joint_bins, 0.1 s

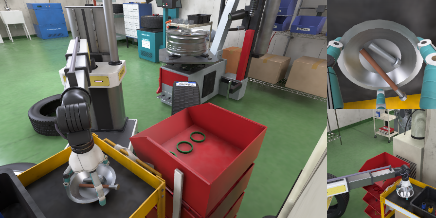R joints -22 167 167 0 -90 -78, 770 288 75, 1 0 -100, -17 99 0, 133, tips 0 -76 147, 62 31 148, -68 37 147. Torso joints 471. Camera 1159 521 581, -86 -2 -51, -3 100 0

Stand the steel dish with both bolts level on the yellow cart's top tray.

128 128 128 128 128 128 214 128 108 126 140 143 127 117 141 125 127
